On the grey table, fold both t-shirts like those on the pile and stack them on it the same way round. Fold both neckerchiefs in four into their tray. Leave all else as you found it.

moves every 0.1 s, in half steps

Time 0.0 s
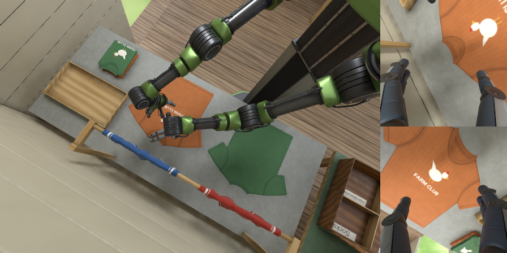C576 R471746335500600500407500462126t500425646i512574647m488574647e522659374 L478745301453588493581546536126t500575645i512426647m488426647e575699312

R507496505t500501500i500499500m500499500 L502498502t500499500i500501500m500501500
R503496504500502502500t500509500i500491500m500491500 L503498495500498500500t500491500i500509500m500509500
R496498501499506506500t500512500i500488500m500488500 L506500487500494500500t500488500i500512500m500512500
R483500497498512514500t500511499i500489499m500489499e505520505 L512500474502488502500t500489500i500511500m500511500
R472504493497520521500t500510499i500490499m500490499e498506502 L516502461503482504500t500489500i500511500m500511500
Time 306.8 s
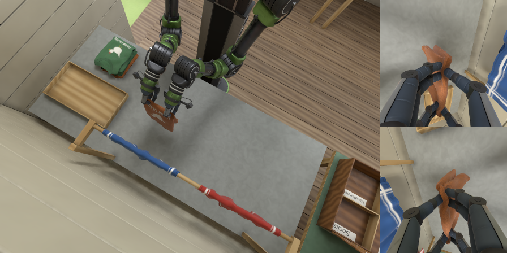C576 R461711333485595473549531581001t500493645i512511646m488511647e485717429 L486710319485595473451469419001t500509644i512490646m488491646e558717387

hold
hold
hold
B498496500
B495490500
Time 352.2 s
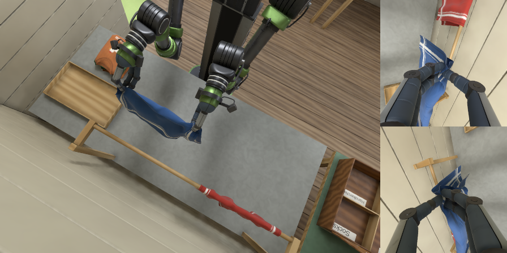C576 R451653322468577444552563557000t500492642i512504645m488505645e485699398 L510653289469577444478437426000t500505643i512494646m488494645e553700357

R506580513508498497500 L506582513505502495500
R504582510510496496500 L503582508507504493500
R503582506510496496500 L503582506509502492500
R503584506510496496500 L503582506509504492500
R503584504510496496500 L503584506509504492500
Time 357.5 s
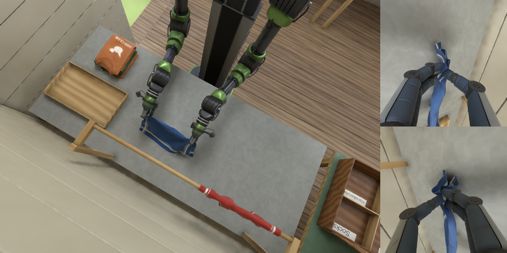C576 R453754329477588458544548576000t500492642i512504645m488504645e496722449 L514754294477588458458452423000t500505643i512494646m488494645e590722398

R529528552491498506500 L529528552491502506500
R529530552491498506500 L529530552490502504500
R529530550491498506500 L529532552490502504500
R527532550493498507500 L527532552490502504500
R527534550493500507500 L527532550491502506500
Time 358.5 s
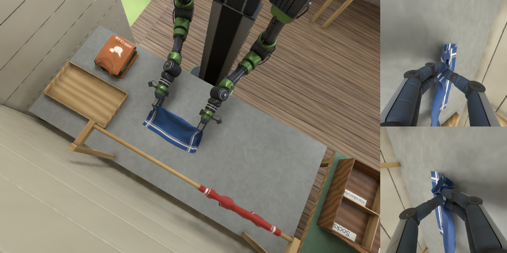C576 R463766347470580448539560570000t500492642i512504645m488504645e501721473 L525766313471580447461440430000t500505643i512494646m488494645e607720416

R526540548489500506500 L526538548491500506500
R526538546489500506500 L526538548491500506500
R526538546489500506500 L525538549491500506500
R526538546491500506500 L524538547491500506500
R526536546490498504500 L526536546491500506500
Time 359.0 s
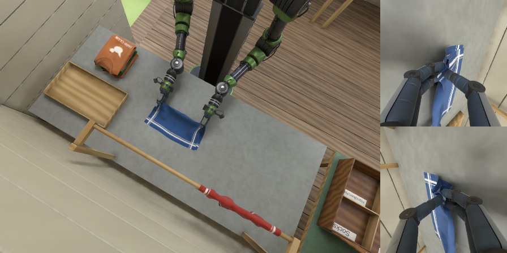C576 R468774356467575443537566566000t500492642i512504645m488504645e501719482 L530774321468576443463435434000t500505643i512494646m488494645e614718422

R526534544490498504500 L524534545491500506500
R523530541490498504500 L521530541491502506500
R520526533 L516524534
R515520526494500503500 L515520526494502503500
R509512517 L509512517
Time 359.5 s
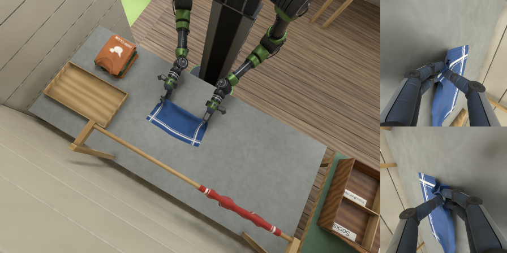C576 R472779363466571439534570563000t500492642i512504645m488504645e500718487 L534779329466572439465430438000t500505643i512494646m488494645e619716424

R506508509
hold
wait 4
L500500500
R500500500 L500500498
hold
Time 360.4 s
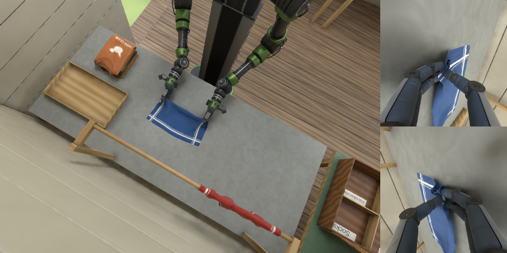C576 R473781364466571438534571562000t500492642i512504645m488504645e499718488 L534781330465571439465430438000t500505643i512494646m488494645e620716424

hold
hold
R500500500
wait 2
Rt500514493i500487494m500487493 L502500502t500484491i500515492m500514493
R500498502t500503498i500499498m500499497 L502498502500498500500t500497497i500503497m500502497
R501498504502500500500t500490503i500513501m500513501 L503498504t500512502i500490500m500489501
R501496504t500485504i500518502m500517502 L503496504502498500500t500518503i500485501m500484501
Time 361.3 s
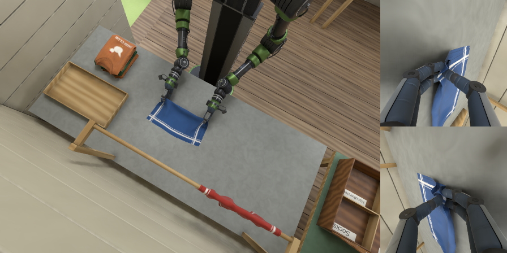C576 R473781364466571438534571562000t500491642i512507644m488508645e499718488 L535781329466571439465430438000t500507642i512492645m488492645e620716424

R501496506504500497500t500484504i500517502m500516502 L503496506t500519504i500484502m500484502
R503496506t500492501i500509501m500509501 L503496506504500497500t500510502i500491501m500491501
R503496506t500497500m500503500 Lt500503500m500497500
R503496504502500498500 L503498504
R503496504 L503498504502500500500
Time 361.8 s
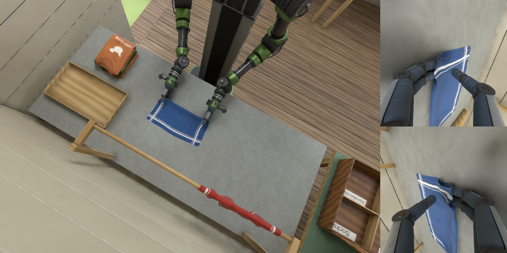C576 R473780365467572440535569563028t500477645i512522647m488522647e499717489 L535780330466572440464431437029t500524646i512478647m488478646e621716424

R501496504502500500500
L502498502
R500498502
hold
hold
R503500506504500497500 L503498506502498498500
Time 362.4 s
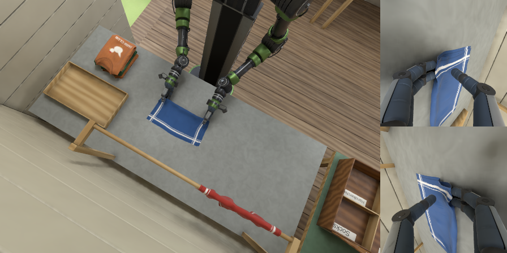C576 R473780365467573440535568564028t500477645i512522647m488522647e499717489 L535780331466573440464432436029t500523645i512478647m488478646e621716425

R506502509506500497500 L506498509506500497500
R509502517509502494500 L511500516509500494500
R514502524513502492500 L514500522513500492500
R518500531514502489500 L517500530517500491500
R520498535516500489500 L518498535517500491500
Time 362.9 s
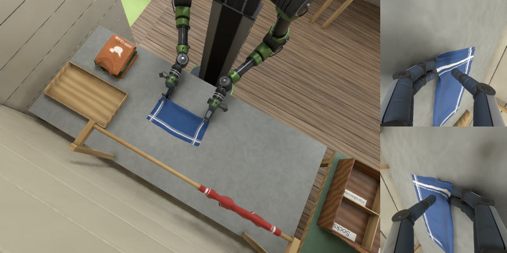C576 R475780368469578445538563567028t500477645i512522647m488522647e499717491 L537780333470577445462437432029t500523645i512478647m488478646e623715426

R521494537515500491500 L521494539515500491500
R521488537511500494500 L521488539511500494500
R518482531510500496500 L518482531509500494500
R514476520506500497500 L512476520
R508470513506500497500 L506470511506500497500
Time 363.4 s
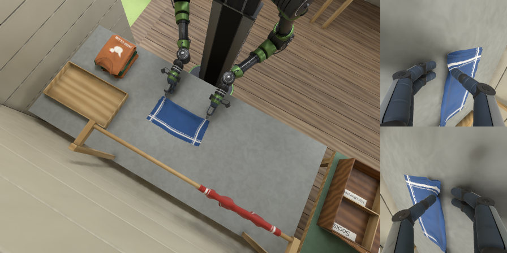C576 R479778375472583451541556572028t500477645i512522647m488522647e497714496 L541778340473583451460444428029t500523645i512478647m488478646e629712428

R503464506 L503464506504500497500
R500460502504500497500 L500460502504500497500
R500460502504500497500 L500460502504500497500
R500462502 L500462502
R500468500 L500468502
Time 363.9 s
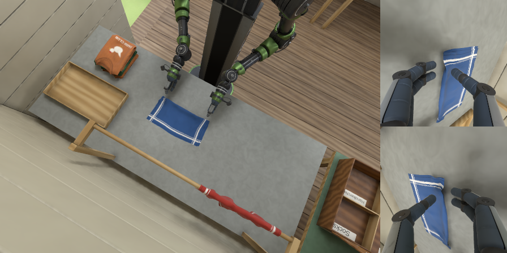C576 R479771376474585453542553573028t500477645i512522647m488522647e497714498 L541771341474584453459446426029t500523645i512478647m488478646e630711429

R500478500502500500500 L500480500502500500500
L500490500
hold
hold
L500498500
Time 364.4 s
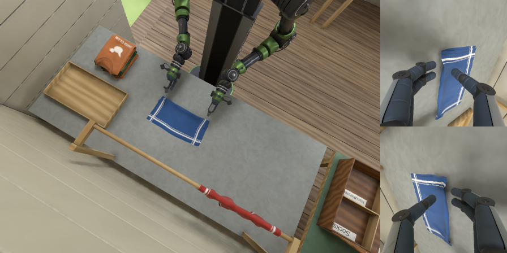C576 R479768376474585454542553574028t500477645i512522647m488522647e497713499 L541768341474585454459447426029t500523645i512478647m488478646e630711429

hold
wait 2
R495486497t500496500i500504500m500504500 L495486497t500504500i500496500m500496500
R491470493500502498500 L490468491
R482444487502504498500 L481444483502498500500t500503500i500497500
R477424482501506496500 L474424476504498501500
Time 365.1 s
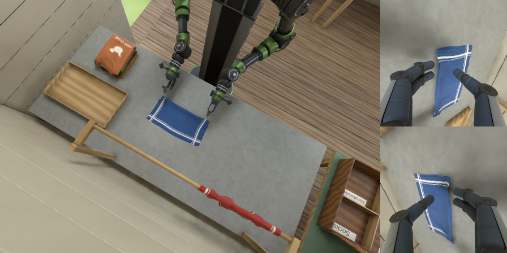C576 R477764374474585455543552573036t500473645i512526647m488526647e498714498 L540763339475585454459447425036t500527645i512474647m488474646e630711429

R469406473501506496500 L466406467506498501500
R466394465501506496500 L461394462506498501500
R464388457501506496500 L458388456
R466386453501506496500 L457388452504498499500
R465388449501506496500 L457388449504496499500
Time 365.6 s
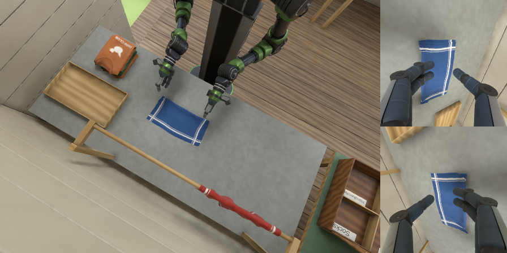C576 R471744367475586456548550572036t500473645i512526647m488526647e502717490 L532743331475587456461450423036t500527645i512474647m488474646e621716424

R464388445503506495500 L456388445506496501500
R461390440 L456390443
R461390436501504496500 L455390439504496501500
R460392432501504496500 L455392437504496499500
R460392432501504496500 L456392434504496499500
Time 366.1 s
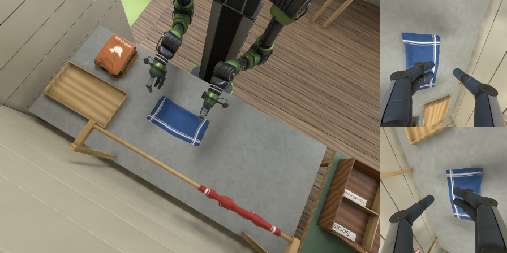C576 R464723355476588459552548571036t500473645i512526647m488526647e501722469 L524723320476588459463452420036t500527645i512474647m488474646e602722410

R458394430502504498500 L456394432504496499500
R457396428502504498500 L454396433504496499500
R457398426502504498500 L454398431504496499500
R457400426502504498500 L454400431504496499500
R455402427504504497500 L453402429
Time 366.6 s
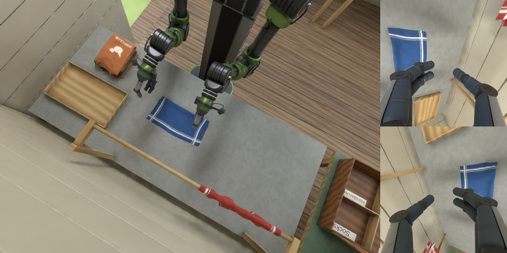C576 R455704341477589460555545570036t500473645i512526647m488526647e494720440 L514704306478589461465455418036t500527645i512474647m488474646e581720390

R455404425504502497500 L453404427504498499500
R454406423 L450406423
R452406421502500498500 L450408421502498500500
R452408419502502498500 L448408422502498500500
R450410419502502498500 L448410420502498500500
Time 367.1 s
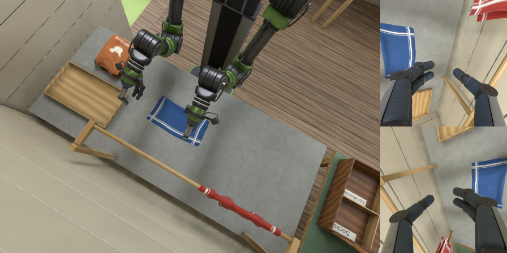C576 R446686325478590463556543571036t500473645i512526647m488526647e486710415 L505686291479590462466457416036t500527645i512474647m488474646e563711369

R449412417502502498500 L447412418502498500500
R449414415 L447414416502500500500
R452420419502500498500 L450420419502500500500
R455428425 L453428427502500500500
R463440437 L463440437502498500500
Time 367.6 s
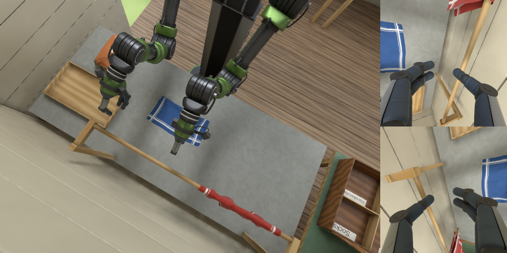C576 R436672309480591465557540571036t500473645i512526647m488526647e477695396 L495671275479591464466459415036t500527645i512474647m488474646e550695353

R472454452500500500500 L472454452
R483470470 L483470470
hold
hold
hold
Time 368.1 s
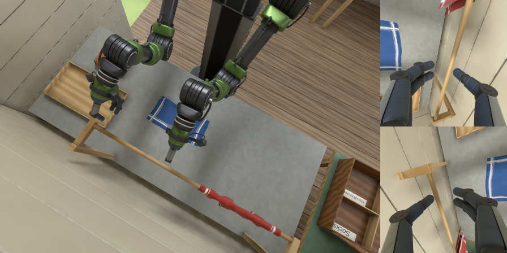C576 R433667304480591465557540571036t500473645i512526647m488526647e474688390 L492667270480591465466460415036t500527645i512474647m488474646e546688348

hold
L500498502
hold
hold
L501496504
R503496504
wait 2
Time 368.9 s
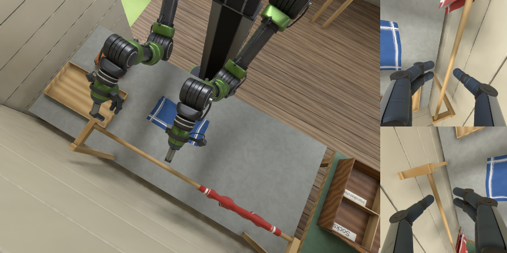C576 R433667304480591464557540571036t500473645i512526647m488526647e474688390 L492667270480591464466459415036t500527645i512474647m488474646e546688348

hold
hold
B500502500
B500508500
B500517500
B499527501
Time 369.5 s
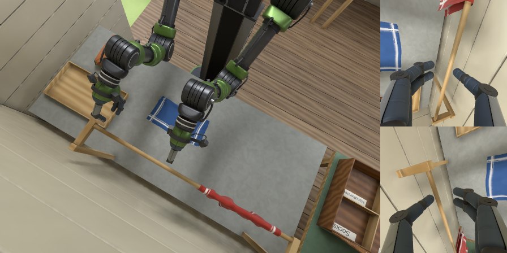C576 R436667303480591464557540571036t500473645i512526647m488526647e477688388 L494666268480591464466459415036t500527645i512474647m488474646e549688346

B499536501
B499544501
B499551501
B499557501
B499562501
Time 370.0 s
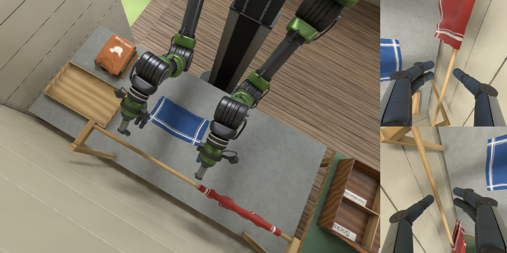C576 R460667289480591464557540572036t500473645i512526647m488526647e497688377 L518667255480591464467459415036t500527645i512474647m488474646e569688335

B499566501
B499569501
B499570501
B499570501
B498569501
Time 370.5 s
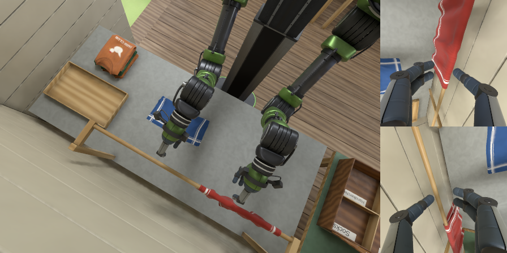C576 R491667271480591464557541572036t500473645i512526647m488526647e528688359 L550667237480591464467459415036t500527645i512474647m488474646e600688318

B498567501
B499563501
B499558501
R497500505 B499552501
B499545501
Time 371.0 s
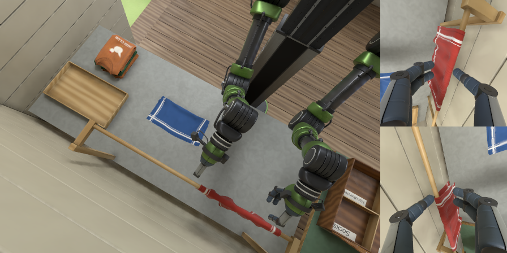C576 R519667256480591464556541572036t500473645i512526647m488526647e556688344 L577667222480591464467460415036t500527645i512474647m488474646e628688303

B500537501
B499529500
B499520500
B500510500
hold
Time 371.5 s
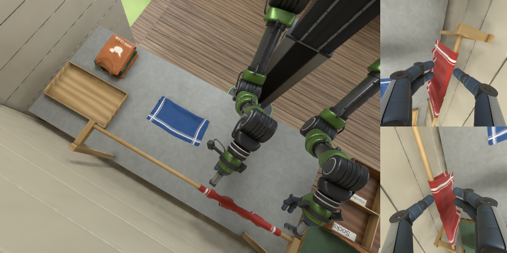C576 R529667251480591464556541572036t500473645i512526647m488526647e568688338 L588667217480591464467459415036t500527645i512474647m488474646e640688296

hold
hold
hold
hold
hold
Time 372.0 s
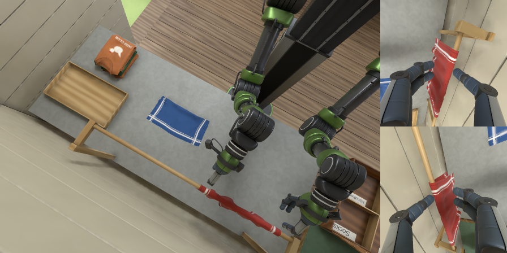C576 R528667251480591464556541572036t500473645i512526647m488526647e568688337 L586667217480591464467459415036t500527645i512474647m488474646e640688296

R501498496502500500500 L501500496502500500500
R496500490504500499500 L496500490504502497500
R491504481506498497500 L491504481506502497500
R490508475508498497500 L490508475507502495500
R488510467510496496500 L489512469509502494500
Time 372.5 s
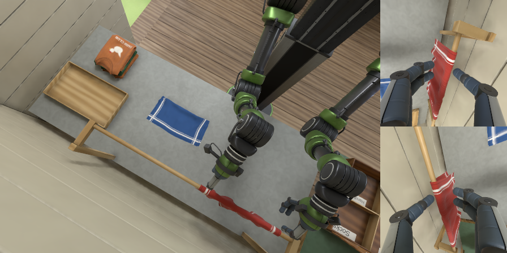C576 R527668248482593467556537574036t500473645i512526647m488526647e567686336 L585668214482593467466463414036t500527645i512474647m488474646e640686294

R490512465511496496500 L488514466511504494500
R488516466513496494500 L488518466511504492500
R489518469513498494500 L488520467511504492500
R487524472510496496500 L487524472507504495500
R486528476506496499500 L488528476504504497500
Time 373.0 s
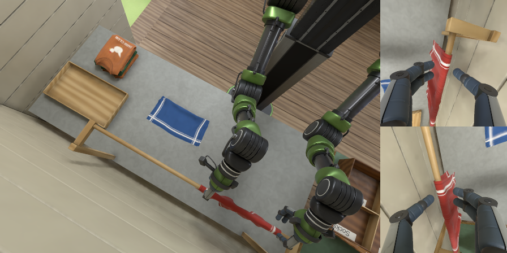C576 R524672241485596475556529578036t500473645i512526647m488526647e565679332 L583672208485596474462471412036t500527645i512474647m488474646e638680290

R486532478 L488532480502504498500
R489534484500496502500 L489534484500504498500
R492536487 L492534487
R494534491 L494534491
R497530494 L497530494
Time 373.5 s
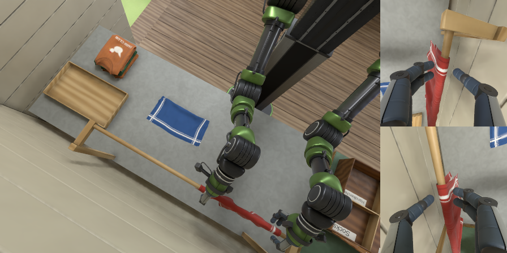C576 R522678238485596475554529579036t500473645i512526647m488526647e565680332 L581678204486596475460471413036t500527645i512474647m488474646e639680289

R497522496 L497524496
R500514500
L500506500
hold
hold
R500498502
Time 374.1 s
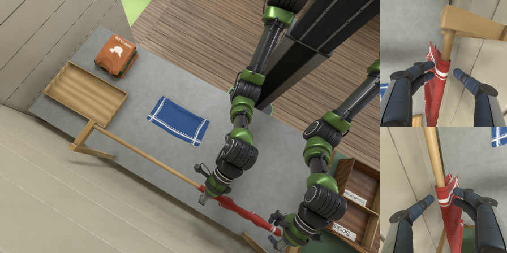C576 R522681237485596475554529579036t500473645i512526647m488526647e565681333 L580681204486596475460471413036t500527645i512474647m488474646e639681290

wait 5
R501498504
hold
hold
R499496506t500505500i500495500m500495500 L501494508t500495500i500506500m500505500
R497496509 L500490512
Rt500505500i500495500m500495500 Lt500495500i500506500
Rt500505500i500495500m500495500 Lt500495500i500506500m500505500
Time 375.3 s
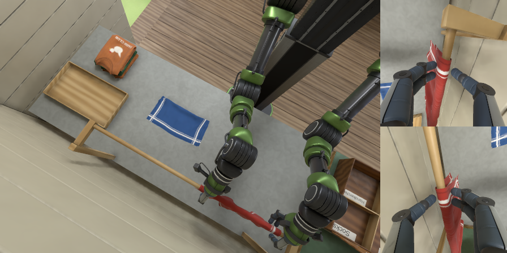C576 R521681238485596475554529579027t500477645i512522647m488522647e564681333 L580680205486596475460471413027t500523645i512479647m488478646e639681290

Rt500505500i500495500m500495500 Lt500495500i500506500m500505500
Rt500505500i500495500m500495500 Lt500495500i500506500
Rt500505500i500495500m500495500 Lt500495500i500506500m500505500
Rt500505500i500495500m500495500 Lt500495500i500506500m500505500
Rt500506500i500495500m500495500 Lt500495500i500506499m500505500
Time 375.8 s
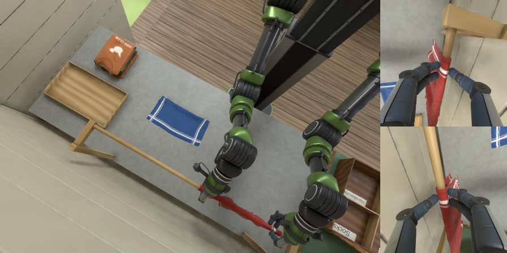C576 R521680238485596475554529579016t500482646i512515647m488516647e564681333 L580680205486596475460471413015t500517646i512486648m488484647e639681290

Rt500501500i500495500m500494500 Lt500499500i500508499m500505500
Ri500494500m500493499 Li500508499m500506500
Ri500493499m500492499 Lt500498499i500503499m500507500
Ri500492499m500491499 Lm500508499
Ri500492499 L500500500t500496498i500505498m500504498
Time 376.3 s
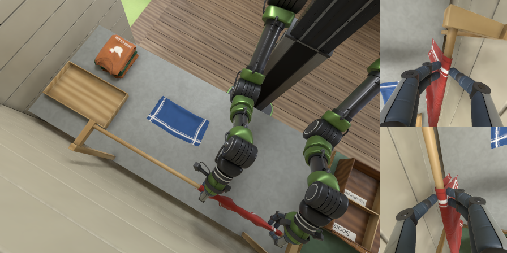C576 R522680238485596475554529579015t500480647i512512648m488513649e564681333 L580680205486596475460471413015t500519647i512488648m488487648e639681290

Rt500507497i500495497m500494497 Lt500492497i500508497m500507497
Rt500513496i500491496m500490496 Lt500487495i500511496m500510495
Rt500517494i500488494m500487494 Lt500485494i500513495m500512495
Ri500487495
Lt500486495
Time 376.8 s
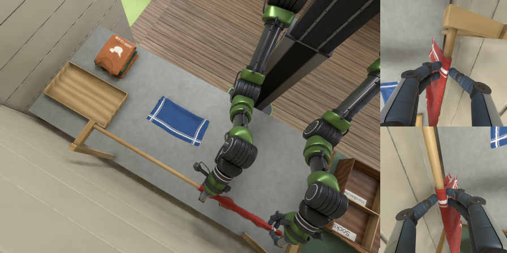C576 R522680238485596475554529579015t500481647i512512648m488513648e564681333 L580680205486596475460471413014t500518646i512488648m488486648e639681290

hold
R500498500
R500496502 L500498502
L500496502
R500494502
R500492502 L502494502
L502494502
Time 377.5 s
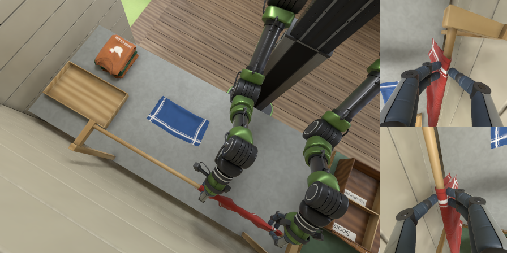C576 R522680238485596475554529579015t500481647i512512648m488513648e564681333 L580679205486596475460471413013t500517646i512488648m488487648e639681290

R501490504 L502494502
L502496502t500491497i500510497m500509497
R502494502 L500500502t500498500i500506498m500505499
R500500500t500507497i500493497m500492497 L500500500t500499500m500503499
R500502498t500502499i500497499 L500498500t500497499i500505498m500504499
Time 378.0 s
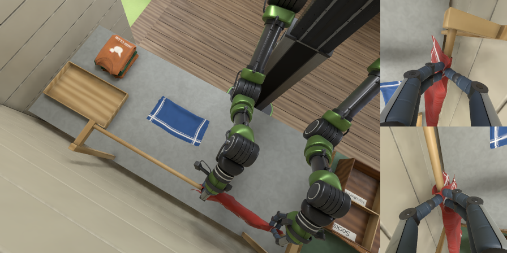C576 R522678239485595474554530579000t500490644i512506646m488508646e564680333 L581678206486596475460471413001t500510644i512493646m488492646e639681290

Rt500503499i500496499 Lt500496499i500506498m500505498
Rt500504498m500494498 L500498500t500495498
R500502500t500505498i500495498m500493498 Lt500494498i500507497m500506498
Rt500506498i500494498 Li500508497m500506498
Ri500494497m500492497 Lt500494498m500506498
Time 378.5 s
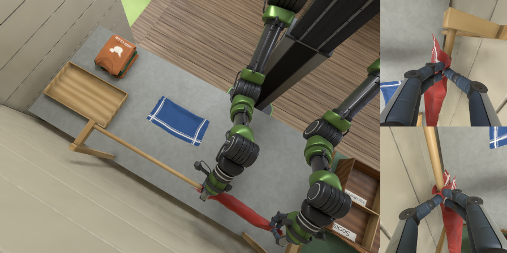C576 R522678239485596475554529579000t500490644i512506646m488508646e564680333 L581678206486596475460471413000t500509644i512494646m488493646e639681290

Rt500507497i500494497 L500500500
Lt500493497m500506497
Ri500494498
Li500508497
R500502500t500510496i500491497m500489496 Lt500490495i500511495m500508496
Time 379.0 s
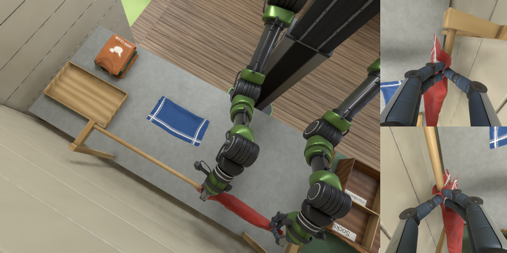C576 R522678239485596475554529579000t500490644i512505645m488508646e564680333 L581678206486596475460471413000t500509644i512494646m488494645e639681290

Rt500511495i500490496m500488495 L500500500t500488494i500513494m500510496
R500500500t500512494i500490495 L500498502
R500500500t500513494i500489495m500487494 L500496502t500487494i500514494m500511496
R500498500i500488495 Lt500486493i500514493m500511495
R500498502t500514493i500488494m500486493 L502496502t500485493i500515493m500511495
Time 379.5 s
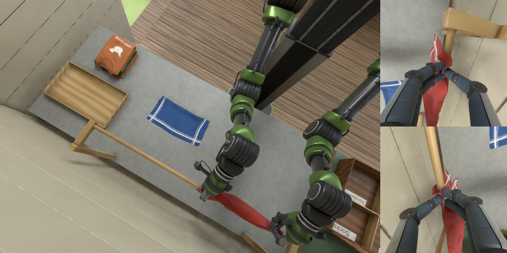C576 R522678239485596475554529579000t500491643i512505646m488507646e564680333 L581677206486596475460471413000t500509643i512495646m488496645e639681290

R502498502t500515493i500487494 L502496502t500485492m500512494
R503496504t500515492m500485493 L502494502t500484492i500516492
Rt500516492i500486493 Lt500484491i500516492m500513493
R503494504t500517491m500485493 L503494504t500483491m500514493
Ri500485493m500485493 Li500517492
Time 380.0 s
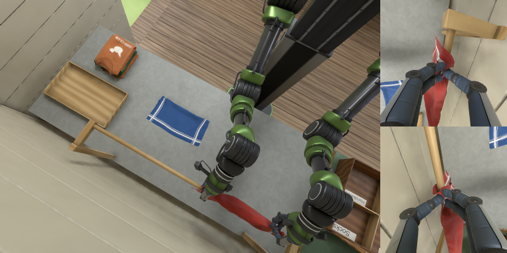C576 R522677239485596475554529579000t500491643i512505646m488506645e564680333 L581677206486596475460471413000t500507643i512496646m488496645e639680290

R503494504t500518490i500484492m500484492 L501494506t500482490i500517491m500515492
R503494504t500519490 Li500517491
Rt500519489i500483491m500483491 Lt500481490
R501496504 L503496504
hold
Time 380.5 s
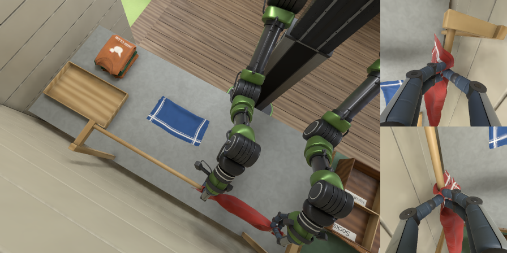C576 R522676239485596475554529579000t500491643i512505646m488505645e564680332 L581676206486596475460471413000t500507643i512496646m488496645e638680290

hold
hold
hold
hold
hold
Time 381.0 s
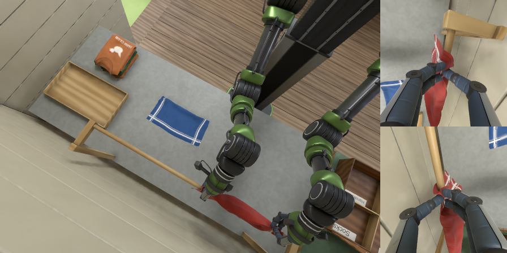C576 R522676239485596475554529579000t500491643i512505646m488505645e564680332 L581676206486596475460471413000t500507643i512496646m488496645e639680290

hold
hold
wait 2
R503488506 L503490504498500502500
R506478509498500500500 L503480508
R506460513 L506464511496500503500
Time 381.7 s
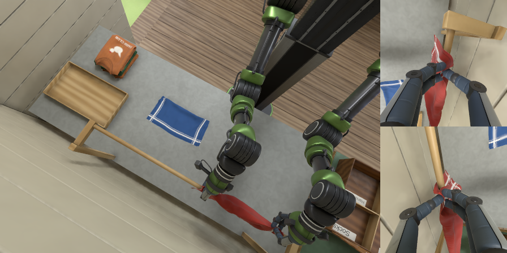C576 R522675240485595474554530579000t500491643i512505646m488505645e564680332 L581675207485595474460470413000t500507643i512496646m488496645e639680290

R509448517494502501500 L507452515496498503500
R509434519492504501500m500483492 L509438517493498505500
R512426520489504504500 L511428518489496508500
R512420522487506506500 L514420520488494510500
R512420524485506507500 L514418522486494511500
